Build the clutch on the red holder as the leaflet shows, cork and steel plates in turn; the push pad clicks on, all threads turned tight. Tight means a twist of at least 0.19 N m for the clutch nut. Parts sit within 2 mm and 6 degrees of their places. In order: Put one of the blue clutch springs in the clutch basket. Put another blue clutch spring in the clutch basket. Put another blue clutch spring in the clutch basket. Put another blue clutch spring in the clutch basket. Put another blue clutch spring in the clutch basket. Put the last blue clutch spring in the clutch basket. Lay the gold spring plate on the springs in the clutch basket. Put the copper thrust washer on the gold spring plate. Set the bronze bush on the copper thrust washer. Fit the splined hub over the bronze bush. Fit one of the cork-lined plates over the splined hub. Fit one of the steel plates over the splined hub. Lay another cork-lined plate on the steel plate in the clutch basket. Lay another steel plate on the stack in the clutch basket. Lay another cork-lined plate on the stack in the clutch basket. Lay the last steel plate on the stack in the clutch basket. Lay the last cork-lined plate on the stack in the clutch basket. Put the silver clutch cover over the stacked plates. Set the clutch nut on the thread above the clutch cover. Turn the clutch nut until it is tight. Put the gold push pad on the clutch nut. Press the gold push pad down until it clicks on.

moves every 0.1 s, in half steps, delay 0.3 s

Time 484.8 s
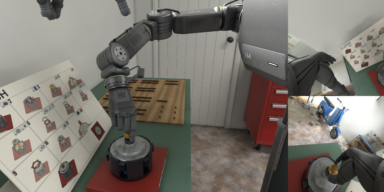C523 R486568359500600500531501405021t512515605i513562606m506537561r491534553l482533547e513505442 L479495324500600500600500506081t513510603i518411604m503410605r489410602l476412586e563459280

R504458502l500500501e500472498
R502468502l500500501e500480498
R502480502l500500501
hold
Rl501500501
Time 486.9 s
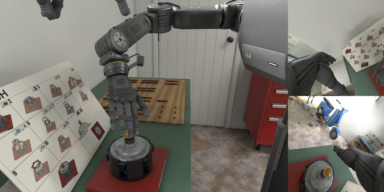C523 R486559359500600500531501405000t546574573i515588604m503582606r487590600l467588583e513500443 L479495324500600500600500506081t513510603i518411604m503410605r489410602l476412586e563459280

Rt492491497i500495498m500499494r501499492l503498485
Ri500496499r500500495l501500494
R502502502t499498499m500500499r500500496
R500508502
R500518500t499499499
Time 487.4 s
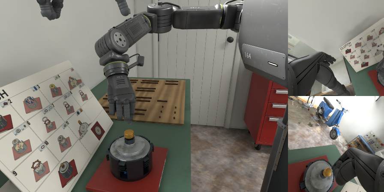C523 R486559359500600500531501405000t519539568i514541605m505536563r492533559l481533552e513500443 L479495324500600500600500506081t513510603i518411604m503410605r489410602l476412586e563459280

R498528498
R500532498
R500532500
R500524502
R502518504
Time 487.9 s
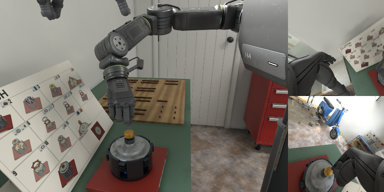C523 R486562358500600500531501405000t518537567i514540605m505536563r492533556l482533550e513501442 L479495324500600500600500506081t513510603i518411604m503410605r489410602l476412586e563459280

hold
Ri500501500
hold
hold
hold
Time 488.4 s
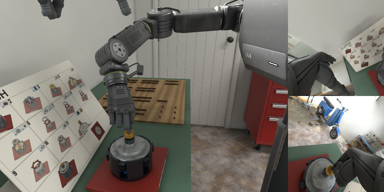C523 R486566358499600500531500405000t518537567i515539604m505536563r492533556l482533550e513504442 L480495324500600500600500506081t513510603i518411604m503410605r489410602l476412586e563459280

Ri499505502
hold
Ri499503501
R500510506i499503501
R500514506
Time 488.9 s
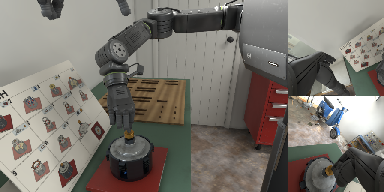C523 R486566358500600500531500405000t518537567i515538604m505536563r492533556l482533550e513505442 L479495324500600500600500506081t513510603i518411604m503410605r489410602l476412586e563459280

R500520508
R499526512
R499530514
R497534514
R497536514
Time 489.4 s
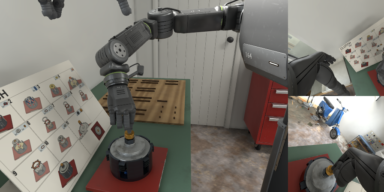C523 R486566358500600500531500405000t518537567i514540605m505536563r492533556l482533550e513505442 L480495324500600500600500506081t513510603i518411604m503410605r489410602l476412586e563459280

hold
hold
Ri500501500
hold
hold
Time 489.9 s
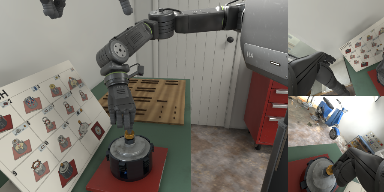C523 R486566358499600499531499405000t518537567i514542605m505536563r492533556l482533550e513506442 L480495324500600500600500506081t513510603i518411604m503410605r489410602l476412586e563459280

R497532512i500501500
R499526510
R499514508
R498502504e500490494
R500484502e500480496
R502468500e498474494
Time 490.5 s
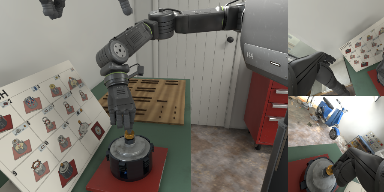C523 R486566358500600499531499405000t518537567i514541605m505536563r492533556l482533550e513506442 L480495324500600500600500506081t513510603i518411604m503410605r489410602l476412586e563459280

R504458498e500472498
R506458498i500501500
R506472500
Ri500501500
Ri499500500
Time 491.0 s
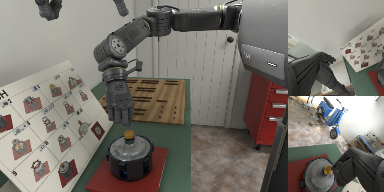C523 R485562358500600500531500405000t518537567i515539604m505536563r492533556l482533550e513502442 L479495325500600500600500506081t513510603i518411604m503410605r489410602l476412586e563459280

R500498502i499500500
Ri500501501
Ri500502501
hold
Rt500500507i499508503
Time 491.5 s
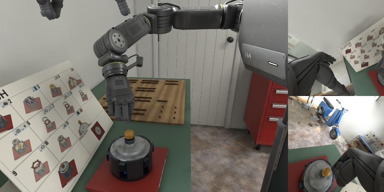C523 R486560358500600500531501405000t518537567i515538604m505536563r492533556l482533550e513500442 L479495324500600500600500506081t513510603i518411604m503410605r489410602l476412586e563458280

Rt498493525i497523504
Rt497472535i498539501
Rt496457527i499541497
Rt497461512l501500500
Rt498477500
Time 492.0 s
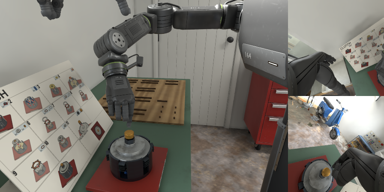C523 R486560358500600500531501405000t517535584i513554608m505536563r492533556l482533550e513500442 L479495324500600500600500506081t513510603i518411604m503410605r489410602l476412586e563458280

Rt499491498
Rt500497499
hold
Rt500504501i500499500
Rt500510501i500493500
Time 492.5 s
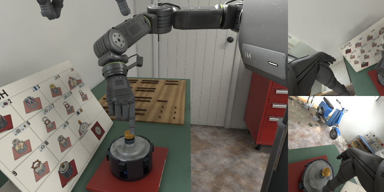C523 R486560358500600500531501405058t513491603i513585605m505536563r492533556l482533550e513500442 L479495324500600500600500506081t513510603i518411604m503410605r489410602l476412586e563458280

R502500504t500515501i500489500
R502504504t500513500
R504506504t500511500i500491500
R504508504t500507500i500493500
R504510504t500509500i500491500m500500499r500500499l500500499
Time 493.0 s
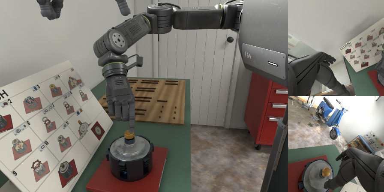C523 R486560358500600500531501405041t513502605i513575606m505536563r492533556l482533550e513500442 L479495324500600500600500506081t513510603i518411604m503410605r489410602l476412586e563458280

R504510504t500502500i500499500m501500500
R504512502t500503500i500497500m501500500
R502510502t500503499i500494499m500501500
R502510502t501515497i502482496m500500498r500501498l500500499
R502510504t500501500i500499500m499500500r500500501l500500501
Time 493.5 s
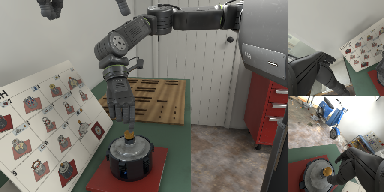C523 R486562358500600500531501405026t513513605i513567606m506536562r492533555l482533550e513501442 L479495324500600500600500506081t513510603i518411604m503410605r489410602l476412586e563458280

R504510504i499505501m500500501r500500501l500500501
R504512504
R504512504
R504516504500500498500i500501500
R502520504
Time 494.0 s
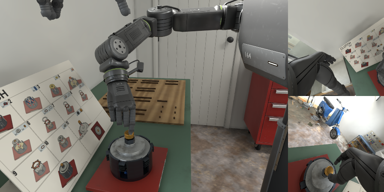C523 R486564358500600500531500405020t513517604i513562605m505537562r492534555l482533550e513503442 L479495324500600500600500506081t513510603i518411604m503410605r489410602l476412586e563458280

R502520504
R502516502
R502510502
hold
hold
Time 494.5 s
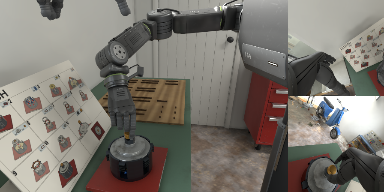C523 R486567359501600500531500405022t513515604i513563605m506537563r492534555l482533550e513505442 L479495324500600500600500506081t513510603i518411604m503410605r489410602l476412586e563458280

hold
Rt500501500i500499500
Rt500505500i500495500
hold
Rt500505500i500495500
Rt500504500i500495500
Rt500499500i500495500
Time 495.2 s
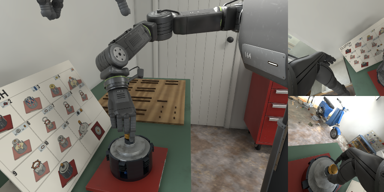C523 R486569358501600500531500405021t513516604i513563605m506537563r492534555l482533550e513506442 L479495324500600500600500506081t513510603i518411604m503410605r489410602l476412586e563458280

Ri500495500
Rt500505499i500496499m500500499l501500499
Rt500508499i501494498m500500497r500500498l501500498
Rt500507499
Rt500507499i501494499m500500497r500500497l500500498
R504496502m500500497l500500498
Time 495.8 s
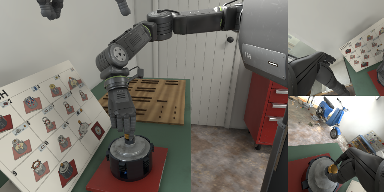C523 R486569358501600500531500405014t513520604i512555606m506537562r492534555l482533550e513506442 L479495324500600500600500506081t513510603i518411604m503410605r489410602l476412586e563458280

R504494502r500500498l500500498
Ri501493498m500500497r500501498
R502494502
R502494502l500501499
hold
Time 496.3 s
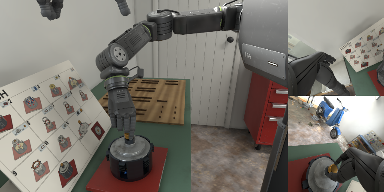C523 R486568359501600500531500405013t513521605i513555606m506537558r492533552l482533547e513506442 L479495324500600500600500506081t513510603i518411604m503410605r489410602l476412586e563458280

hold
Rt500504499i500496499r500500499
Rt500501500i500499500r500500499
Rt500499500i500501500r500500501
Rt500499500i500501500r500500501
Rt500498500i500502500
Rt500497500i500503500
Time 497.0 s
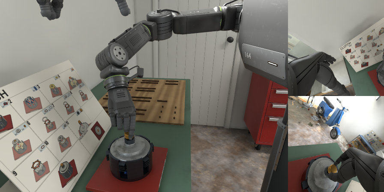C523 R486568358501600500531500405014t513520605i512556606m506537556r492534550l482534545e513506442 L479495324500600500600500506081t513510603i518411604m503410605r489410602l476412586e563458280

Rt500494500i500507500m500500502r500500501l500500501
Ri500507500m500500504r500500502l500499502
Rt500497500m500500505r500499503l500499503
Rm500500504
Rr500500502
Rm500500502l501500501
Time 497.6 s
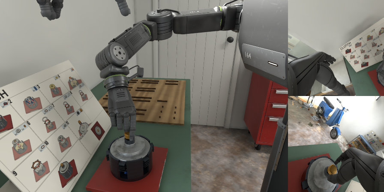C523 R486568358501600500531500405023t513514605i512563606m506537558r492534552l482533547e513506442 L479495324500600500600500506081t513510603i518411604m503410605r489410602l476412586e563459280

R502494504t500498500i500503500r500500501l501500501
R502482504t500492500i500508500
R504462504t500487500i500513500r500500501l500500501e498474502
R504432504t500483500i500516500e500456506
R506400506t500483498i500516498e503440514
R510376507e505432518
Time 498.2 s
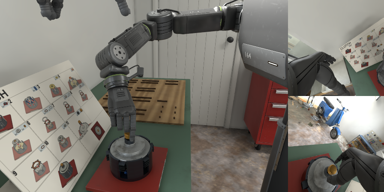C523 R486567359501600500531500405027t512512605i512567606m506537562r492534555l482533549e513505442 L479495324500600500600500506081t513510603i518411604m503410605r489410602l476412586e563458280

R513368509e507432518
R513388509e509442515
R511418509500500500500
R508452505
R504476504
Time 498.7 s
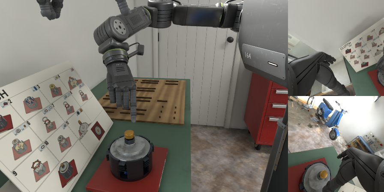C523 R487549359500600500531500405060t512490603i512589604m506537563r492534556l482533550e513494445 L479495324500600500600500506081t513510603i518411604m503410605r489410602l476412586e563459280

hold
R502496504
hold
hold
hold
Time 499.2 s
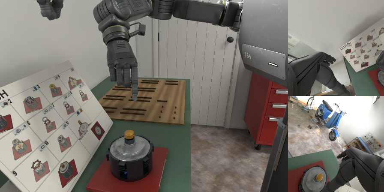C523 R488539360500600500531500405061t512489603i512589604m506537563r492534556l482533550e514489446 L479495324500600500600500506081t513510603i518411604m503410605r489410602l476412586e563459280

hold
hold
hold
hold
hold
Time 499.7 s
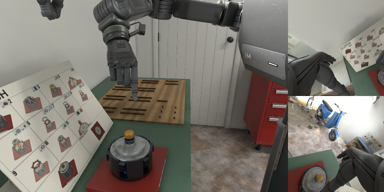C523 R488539360500600500531500405061t512489603i512589604m506537563r492534556l482533550e514489446 L479495324500600500600500506081t513510603i518411604m503410605r489410602l476412586e563459280

hold
hold
hold
hold
hold
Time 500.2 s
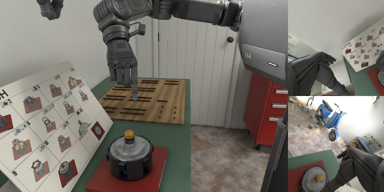C523 R488539360500600500531500405061t512489603i512589604m506537563r492534556l482533550e514489446 L479495324500600500600500506081t513510603i518411604m503410605r489410602l476412586e563459280

done
